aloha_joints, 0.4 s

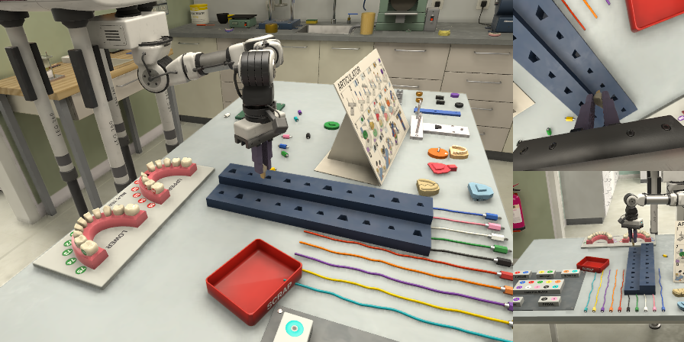R joints -13 101 84 87 -100 -97 131, 714 -292 129, 1 1 -100, -46 -89 -2, 15. Torso joints 616. Base. Camera 973 -930 531, -34 79 -52, 93 37 -5
[-0.219, 1.757, 1.466, 1.526, -1.741, -1.694, 2.292, 0.13, 0.616, 0.000, 0.000, 0.000]

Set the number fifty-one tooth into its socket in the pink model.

[-0.275, 1.757, 1.411, 1.852, -1.793, -1.685, 2.231, 0.00, 0.615, 0.000, 0.000, 0.000]
